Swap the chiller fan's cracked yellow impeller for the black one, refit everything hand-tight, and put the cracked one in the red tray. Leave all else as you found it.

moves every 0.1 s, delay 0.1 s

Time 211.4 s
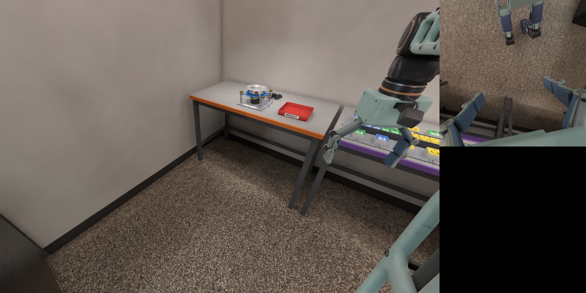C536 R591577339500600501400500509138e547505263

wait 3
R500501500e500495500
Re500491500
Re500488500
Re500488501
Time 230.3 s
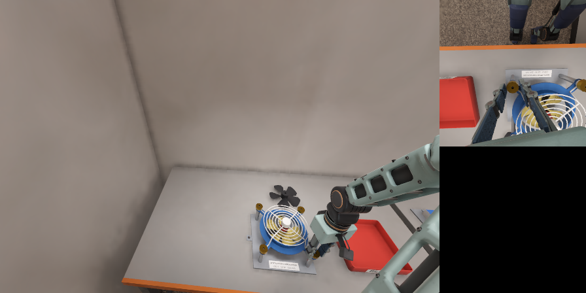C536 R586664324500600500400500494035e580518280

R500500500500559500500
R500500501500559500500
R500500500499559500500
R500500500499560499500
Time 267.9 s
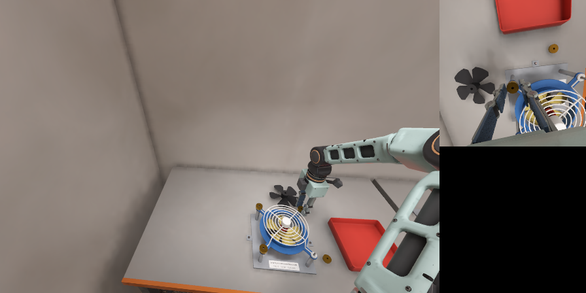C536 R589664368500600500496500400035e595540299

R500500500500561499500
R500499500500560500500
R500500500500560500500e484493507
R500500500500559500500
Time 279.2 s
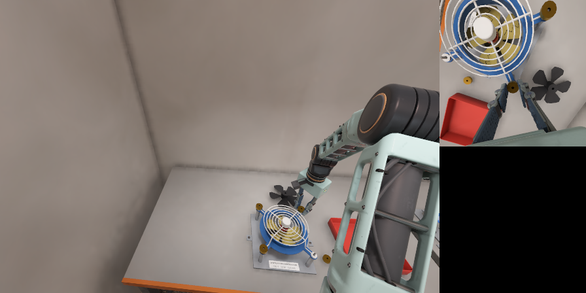C536 R589663368500600501435499576027e572531308

R500501500499441500500
R500501500499442500500
R500501500499442500500
R500501500499442500500
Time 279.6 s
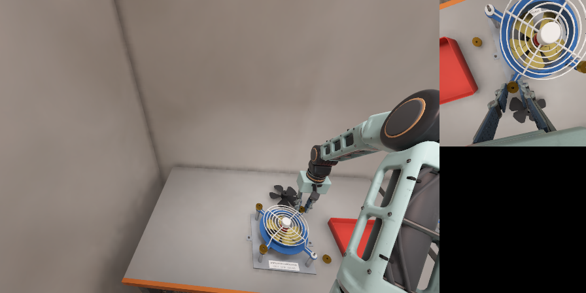C536 R589663368500600500400500498027e580533305

R500501500500443500500
R500501500500442501500
R500501500499442501500e522511492
R500501500500442500500
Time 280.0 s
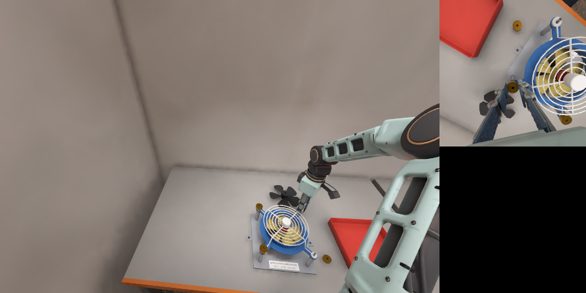C536 R589663368500600500436500423027e588536301

R500501500499442501500
R500501500499441501500
R500501500500442501500
R500501500500443500500e519515492
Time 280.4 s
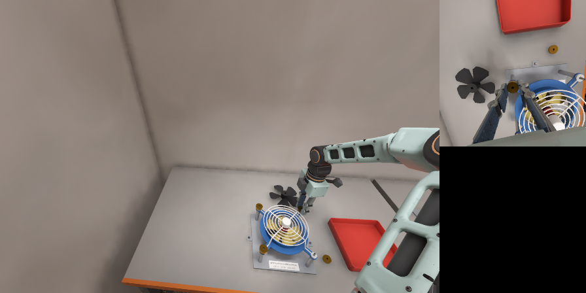C536 R589663368500600500519500402027e596540298

R500501500500442500500
R500499500499442501500
R500497500499446500500
R500496500500466500500
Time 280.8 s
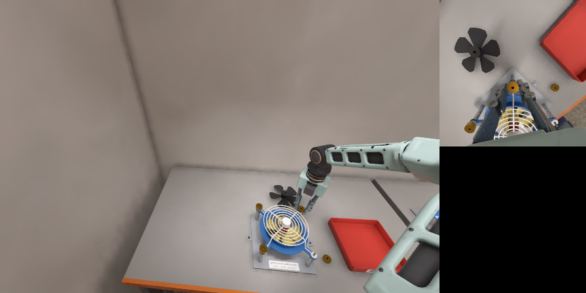C536 R589663368500600500587500451027e603546295

hold
hold
hold
R501490500500517500500
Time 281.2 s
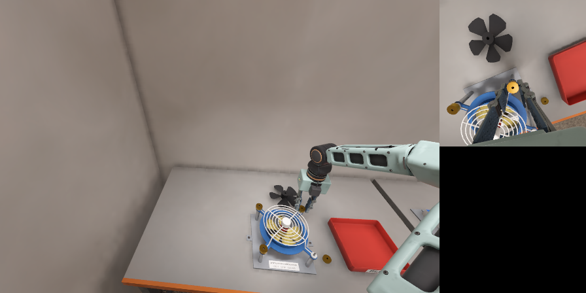C536 R589662368500600500598500479027e605548294

R503480501500535500500
R509480505500547500500e489486500
R517488509500554500500e491493505
R524501513500558500500
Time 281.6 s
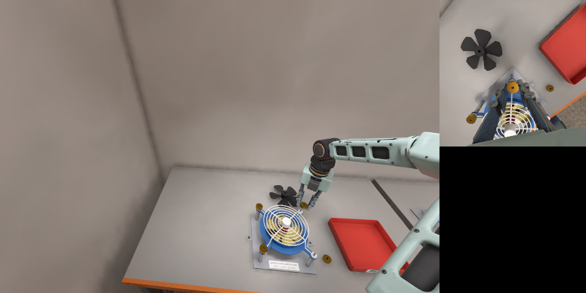C536 R591656369500600500580500439027e602543293

R526512515500558500500
R527519515500559499500
R526521514500558499500
R524523513501558499500
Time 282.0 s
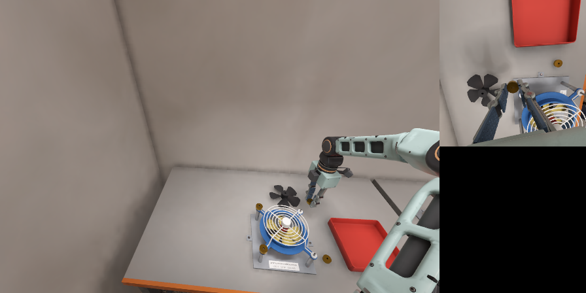C536 R602660375499600499504499400027e599545300

R522526512501559499500e497517518
R517528509500558499500e496518518
R513529506500558499500e494517519
R508528505500559499500e491514518
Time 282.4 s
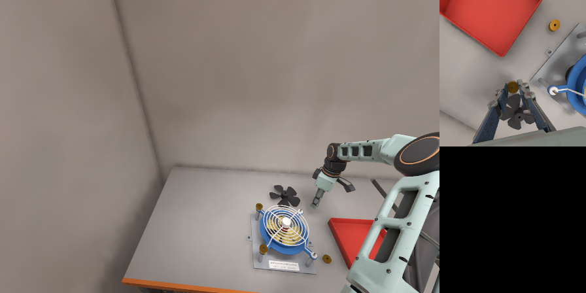C536 R611671380499600499426499433027e597553308

R505526503501557499500e490511516
R502522501500552499500e490509514
R501519500500543499500
R500515500500525499500
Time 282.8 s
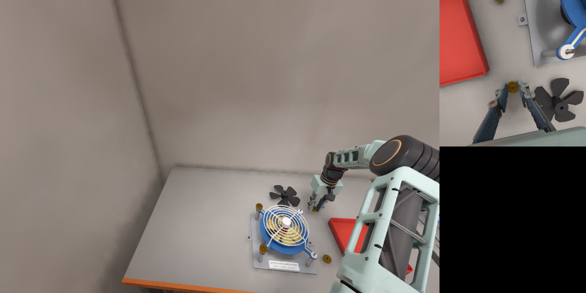C536 R614683381500600500401500511027e593559316

R500511499
R500505500
R500501500500500500500
hold
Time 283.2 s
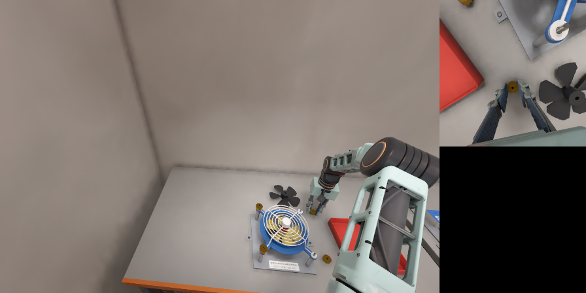C536 R614687382500600500406500533027e592561318

hold
R500501500500500500515
hold
hold
hold
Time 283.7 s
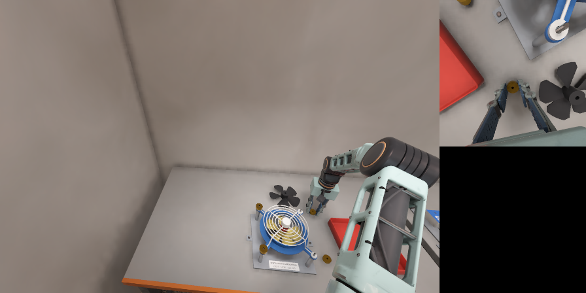C536 R614688382500600500406500533034e592561318

hold
hold
R500491500500505500500
R500476500500514500500
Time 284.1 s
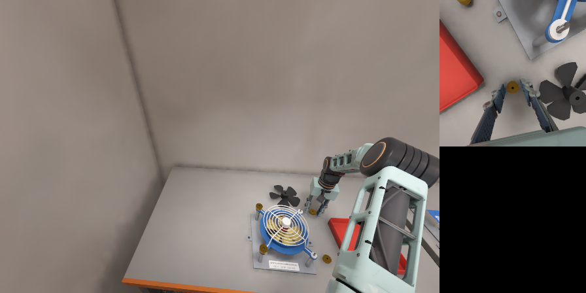C536 R614687381500600500406500534042e592561318

R498460499500528500495
R493448499500543500500
R481447498500551500500
R464455495500553500500
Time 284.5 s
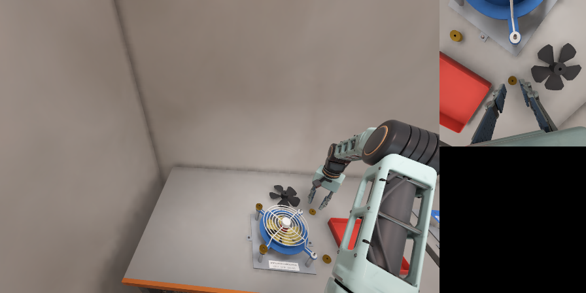C536 R612669381500600500434500575037e586550316

R450466493500554500500
R443476493499555500500
R441482492499555500500e455476495
R440484493499554500500e455478492
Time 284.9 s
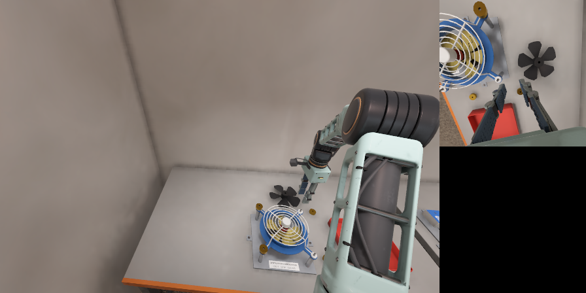C536 R590655378500600500509500600037e567533313

R440483492499554500500e455481491
R439483492500554500500
R441489492500554500500
R442497493500555500500
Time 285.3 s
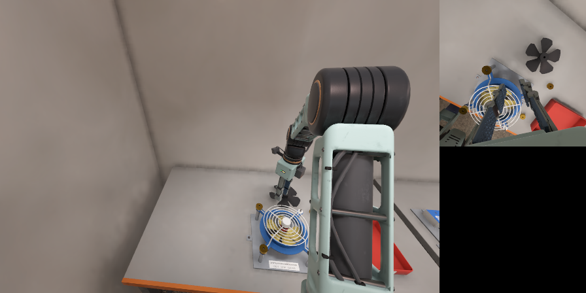C536 R563648374500600501579499562037e547524308

R452511494499555500500
R469526496499555500500e458514512
R487531498500549500500e453522517
R496525499500539500500e446528516
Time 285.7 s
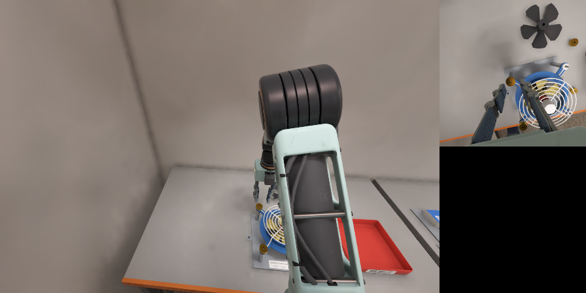C536 R546655371500600499599500485037e529525308

R499514500500526500500e454526511
R500505502501511500500e477514504
hold
R501500499500500500500
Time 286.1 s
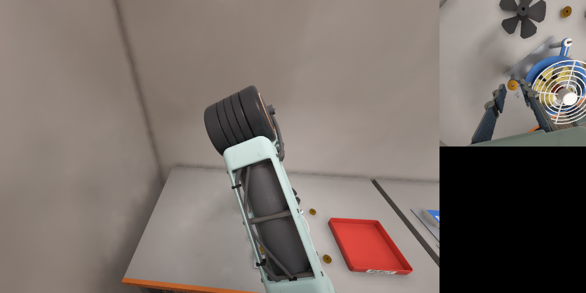C536 R545660371500600500589500455037e512534312

hold
hold
R499506500
R498511500e494508505
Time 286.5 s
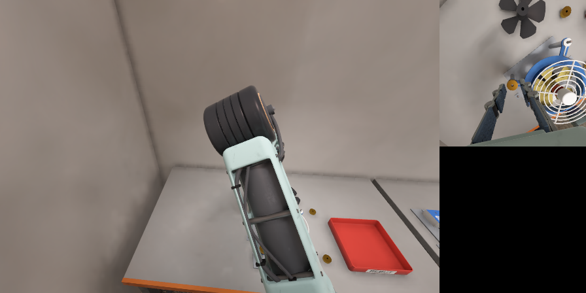C536 R545660371500600500589500455037e511535312

R499511500e492509505
R500508500500500500483e493507504
hold
R500501500
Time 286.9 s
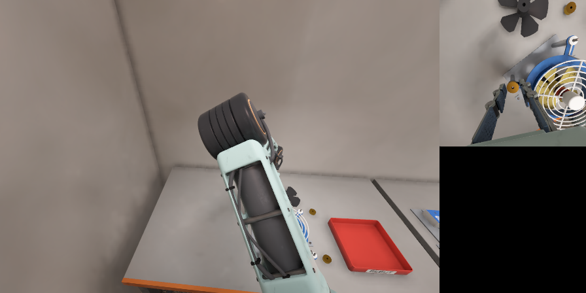C536 R545665371500600500589500454030e509538314

hold
hold
R500500500500500500492
R500500500500496500500
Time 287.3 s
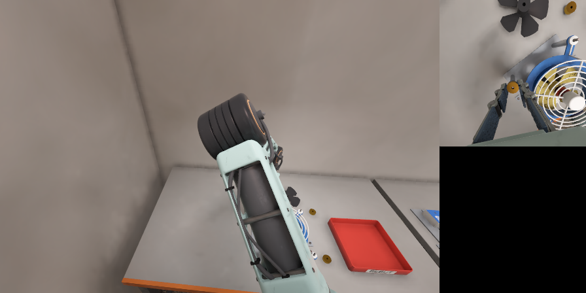C536 R545665371500600500589500454027e509538315

R500500500500475500500
R500500500500452500500
R500500500500442500500
R500500499500441500500
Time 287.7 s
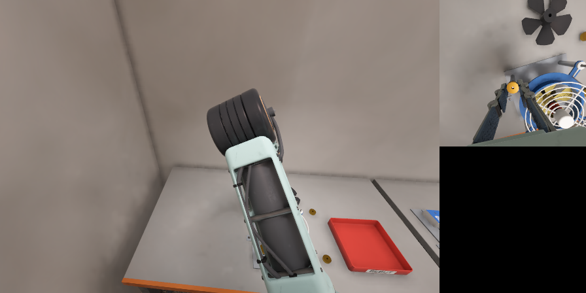C536 R545665371500600500600500500027e512536314

R500500500499440501500
R500500500499440501500
R500500500500441501500
R500500500500441501500
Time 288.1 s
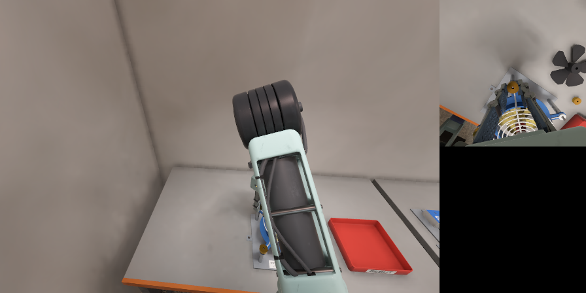C536 R545665371501600500562500578027e521532314

R501500500499440501500
R501500500499441501500
R501500500499440501500
R501500500499440501500
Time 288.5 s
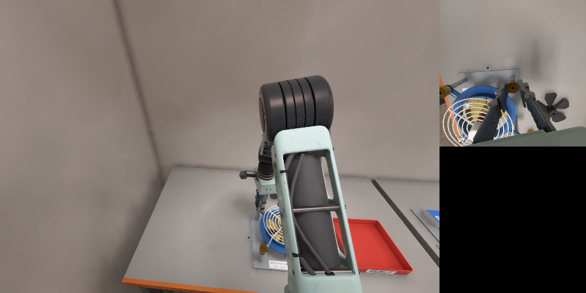C536 R545664371500600501478500597027e531529313

R501500500499440500500
R500500501499441500500
R500500501499440500500
R500501501499440500500
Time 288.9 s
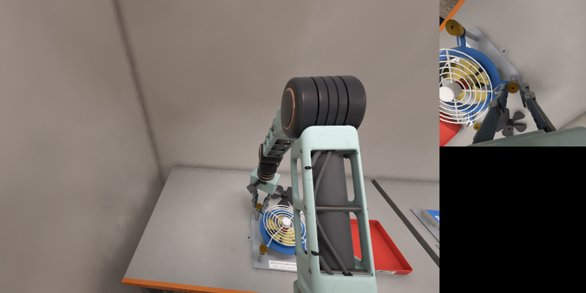C536 R545664371500600500410500543027e540528313

R500501501499440500500
R500501501499441500500
R500501501499440500500
R500501501500440500500
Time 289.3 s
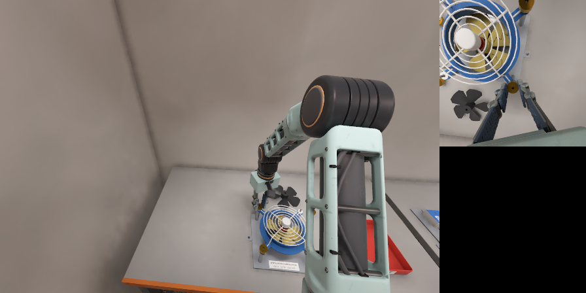C536 R545664371500600500410500456027e549529313

R500501501500441501500
R499501501499441501500
R499501501499440501500
R499501500499441501500
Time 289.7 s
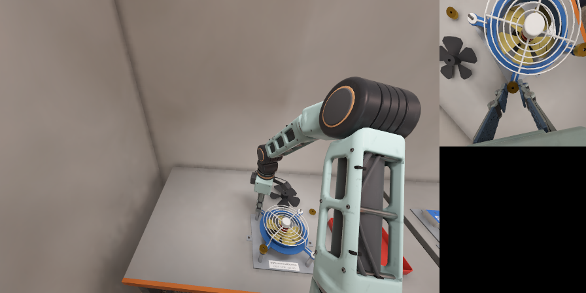C536 R545664371501600500478500402027e557530313

R499501500499440501500
R499501500499441501500
R499501500499440501500
R499501500499445501500
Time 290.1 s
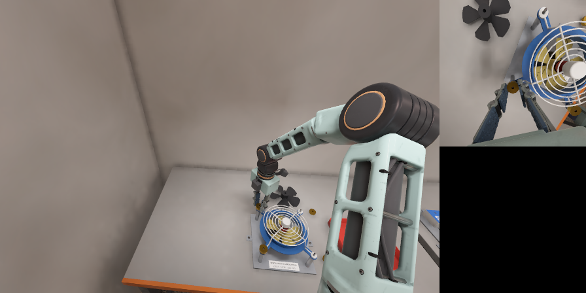C536 R545664371500600500562500422027e567533312

R499501500499465500500
R499501500499488500500
hold
R499501500500500500500
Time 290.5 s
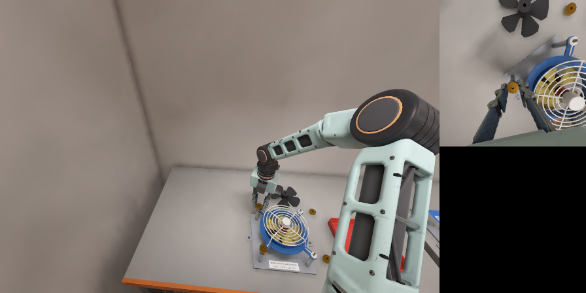C536 R545664371500600500589500455027e572535312

hold
hold
R499501500500500500510
R499501500500500500508
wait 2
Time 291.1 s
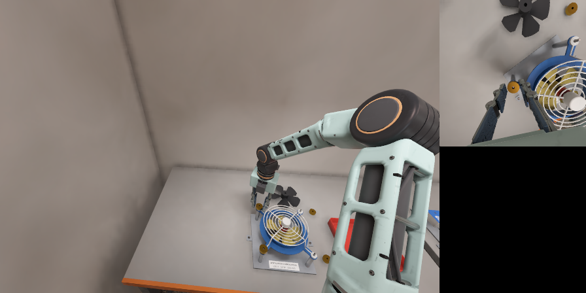C536 R545664371500600500589500455037e572535312

R501500500500505500500
R501500500500525500500
R500500500500547500500
R500499499500558500500
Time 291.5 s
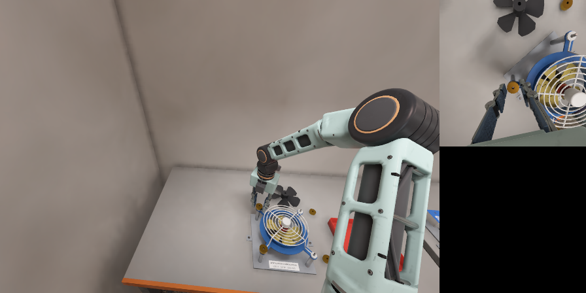C536 R545665371500600500581500442035e571535312

R500499500500560500500
R500500500500560500500
R500500500500560499500
R500500500500559499500
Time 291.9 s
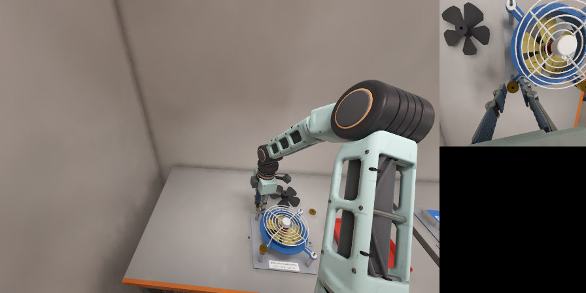C536 R545664371500600500506500400035e562531312

R500500500500560500500
R500500500500560500500
R500500500500560499500
R500500500500559499500
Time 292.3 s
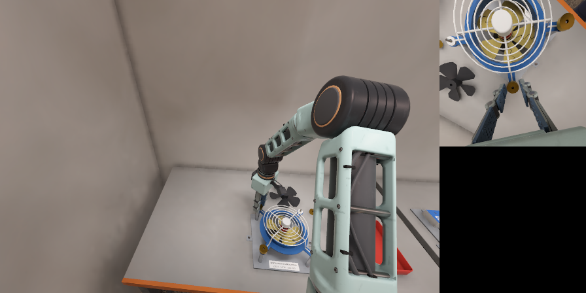C536 R545664371500600500425500433035e552529313

R500500500500559500500
R500500500500558500500
R500500500500559499500
R500500500500560499500
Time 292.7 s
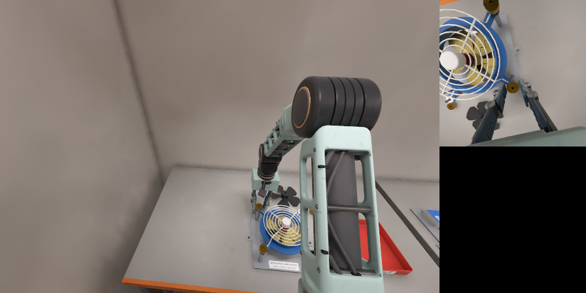C536 R545664371500600500401500515035e543529313

R500500500501560500500
R500500500501560500500
R500500499500559499500
R500500500500559499500
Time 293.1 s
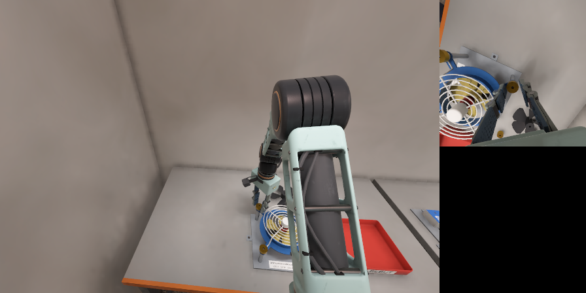C536 R545664371500600500452499587035e534529313

R500500500500560500500
R500500500500559500500
R500500500500559499500
R500500500500559499500
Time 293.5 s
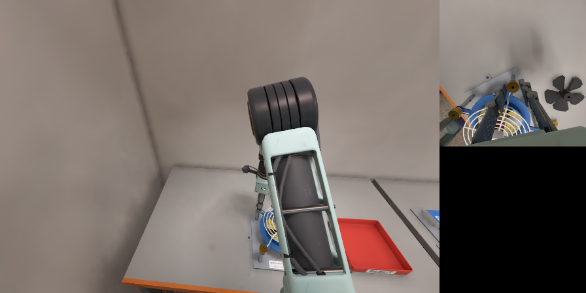C536 R545664371500600500538500592035e525531314

R500500500500559500500
R500500500501559500500
R500500500500559499500
R500500500500560499500
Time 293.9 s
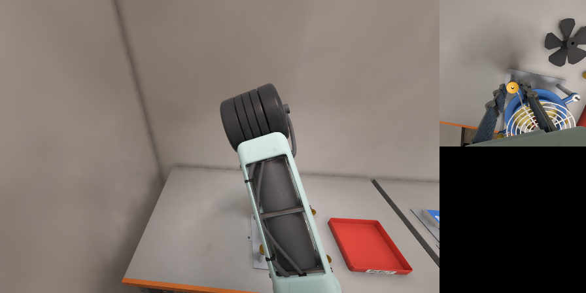C536 R545664371500600500596500529035e516534314

R500501500500556499485
R500501499500535500500
R500500500500513500500
hold
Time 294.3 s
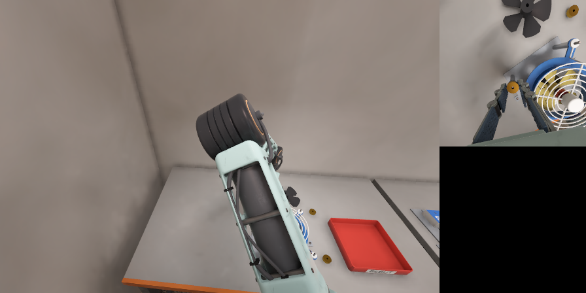C536 R545664371500600500590500456028e508539314

R500500500500495500500
R500500500500474500492
R500500500500452500500
R500500500500442500500
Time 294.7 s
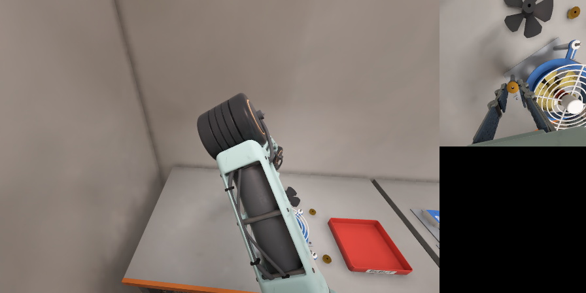C536 R545664371500600500595500469027e509538314

R500500500500441500500
R500500500499441500500
R500500500499440501500
R500500500499440501500
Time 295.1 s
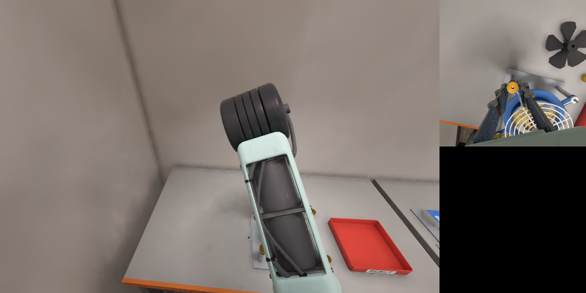C536 R545664371501600500585499553027e518533314

R500500500499441501500
R500500500499440501500
R500500500499441501500
R500500500499441501500
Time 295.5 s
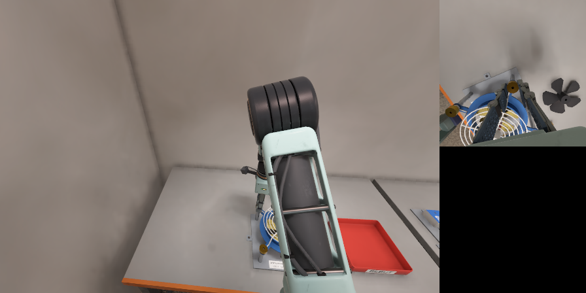C536 R545664371501600501510499599027e527530313

R500500500498440501500
R500500500498441500500
R500500500499440500500
R500500500499441500500
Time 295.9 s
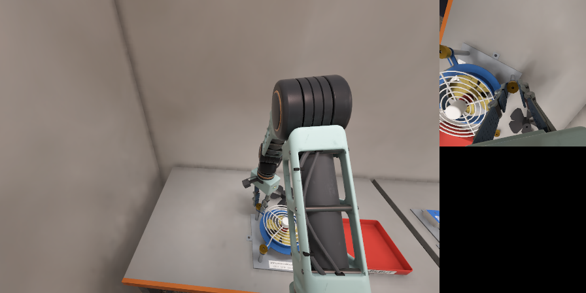C536 R545664371500600500429500570027e537529313

R500500500499440500500
R500500500499441500500
R500500500499441500500
R500500500499441500500
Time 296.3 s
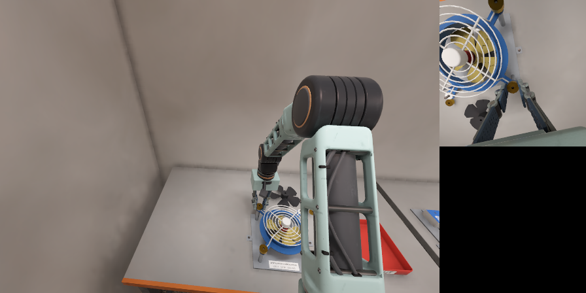C536 R545664371500600500401500488027e546528313

R500500500499441500500
R500500500499440501500
R500500500499440501500
R500500500499441501500
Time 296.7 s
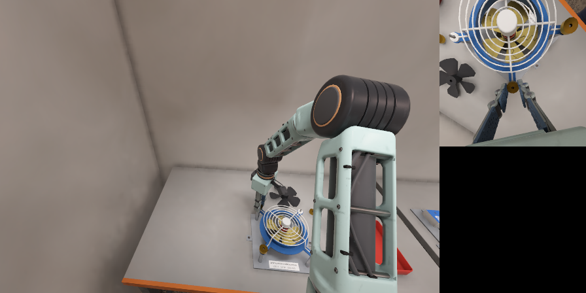C536 R545664371500600500448501415027e555529312

R500500500499440501500
R500500500499441500500
R500500500499441500500
R500500500499441500500
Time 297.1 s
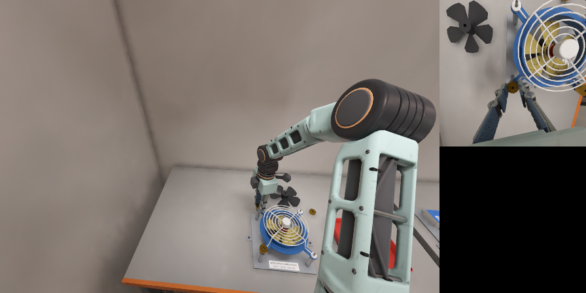C536 R545664371500600501534501406027e564531312

R500500500499445500500
R500500500499464500500
hold
hold
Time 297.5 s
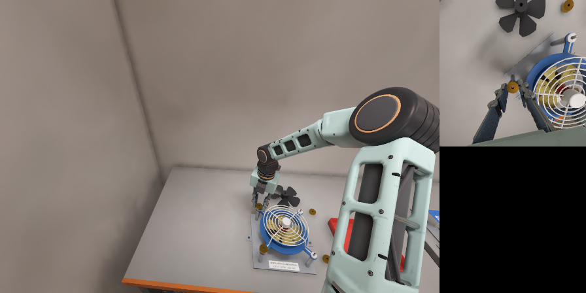C536 R545664371500600501588500453027e572535312

hold
R500500500499500500510
R500500500499500500508
hold
